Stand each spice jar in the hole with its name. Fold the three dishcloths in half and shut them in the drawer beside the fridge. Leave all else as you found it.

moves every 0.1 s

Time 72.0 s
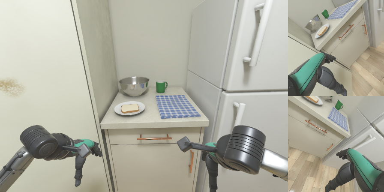C521 R544595322500600500526500597096t515488623i521606624m504606625r487607622l472604602e606568249 L446600333499600499474499403096t515512623i521394624m504394625r487393622l472396602e394595254 E515513

hold
E509500
E531500
E564499
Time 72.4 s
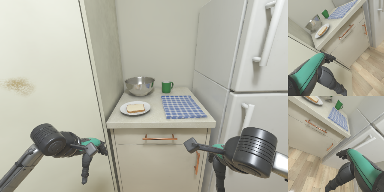C521 R551595318500600500533500595096t515488623i521606624m504606625r487607622l472604602e608568241 L454600336499600499468499405096t515512623i521394624m504394625r487393622l472396602e396595261 E519513

E597499
E623499
E637499
E639498
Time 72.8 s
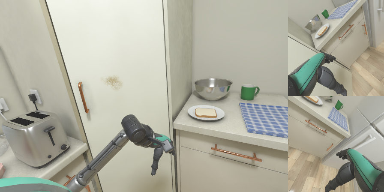C518 R590596280500600500575500566096t515488623i521606624m504606625r487607622l472604602e601569185 L515601344499600500425499434096t515512623i521394624m504394625r487393622l472396602e428596307 E549512

E627498
E602499
E568499
hold
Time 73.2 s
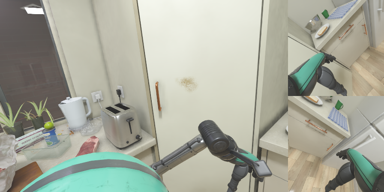C514 R604598237500600500596500529096t515488623i521606624m504606625r487607622l472604602e575571146 L562603327499600500404499471096t515512623i521394624m504394625r487393622l472396602e468598329 E573512

hold
hold
hold
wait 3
E494500
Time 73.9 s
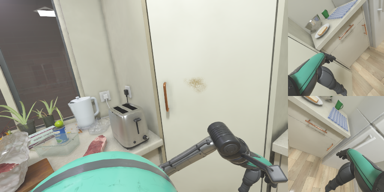C514 R604598234500600500597500526096t515488623i521606624m504606625r487607622l472604602e572571144 L565603325499600500403499474096t515512623i521394624m504394625r487393622l472396602e471598330 E575512

E480500
E458500
E434500
E409500
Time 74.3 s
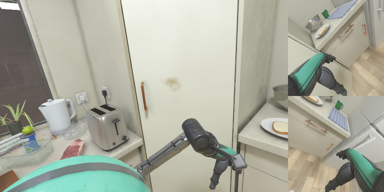C516 R601597254500600500590500544096t515488623i521606624m504606625r487607622l472604602e587570160 L545602336499600500410499456096t515512623i521394624m504394625r487393622l472396602e451597323 E564512

E386500
E366500
E349500
E336500
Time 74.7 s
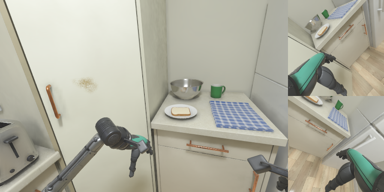C520 R568596306500600500550500586096t515488623i521606624m504606625r487607622l472604602e609569220 L476601343499600499450499413096t515512623i521394624m504394625r487393622l472396602e405596280 E530512

E327500
E322500
E322500
E326500
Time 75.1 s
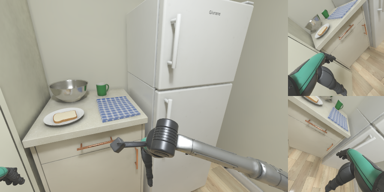C521 R493595332500600500476500597096t515488623i521606624m504606625r487607622l472604602e582569298 L401601295500600499524499403096t515512623i521394624m504394625r487393622l472396602e393595200 E486512

E334500
E346501
E363501
E383500
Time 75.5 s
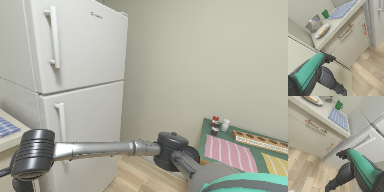C518 R429597306500600500422500562096t515488623i521606624m504606625r487607622l472604602e520570334 L379602220501600499578499438096t515512623i521394624m504394625r487393622l472396602e431597141 E448512

E406500
E431500
E457500
hold
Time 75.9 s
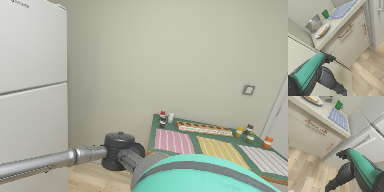C515 R408598282500600500407500537096t515488623i521606624m504606625r487607622l472604602e488571335 L386603185501600499593499464096t515512623i521394624m504394625r487393622l472396602e459598125 E431512

hold
hold
hold
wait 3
B500500497
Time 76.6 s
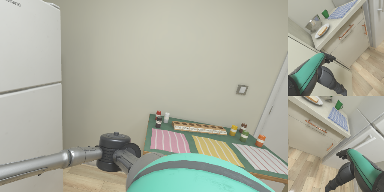C515 R407598280500600500406500535096t515488623i521606624m504606625r487607622l472604602e486571335 L387603184501600499594499465096t515512623i521394624m504394625r487393622l472396602e461598124 E430512

B500500492
B500500484
B500500476
B500500469
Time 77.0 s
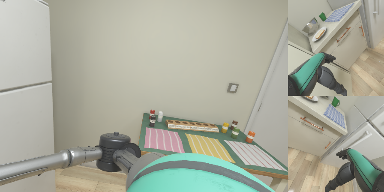C515 R407598280500600500406500535096t515488623i521606624m504606625r487607622l472604602e485571335 L387603184501600499594499465096t515512623i521394624m504394625r487393622l472396602e462598124 E430512

B500500462
B500500454
B500500448
B500500442
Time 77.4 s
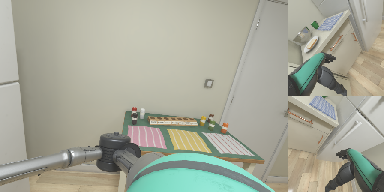C515 R407598280500600500406500535096t515488623i521606624m504606625r487607622l472604602e483571334 L387603184501600499594499465096t515512623i521394624m504394625r487393622l472396602e463598123 E430512

B500500436
B500500432
B500500428
B500500424
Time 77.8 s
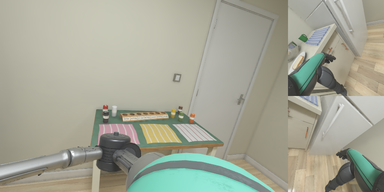C515 R408598280500600500406500535096t515488623i521606624m504606625r487607622l472604602e483571334 L387603184501600499594499465096t515512623i521394624m504394625r487393622l472396602e463598123 E430512

B500500421
B500500419
B500500418
B500500417
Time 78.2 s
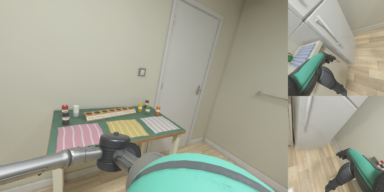C515 R408598280500600499406500535096t515488623i521606624m504606625r487607622l472604602e482571334 L387603184501600499594499465096t515512623i521394624m504394625r487393622l472396602e463598123 E430512

B500500417
B500500418
B500500420
B500500422
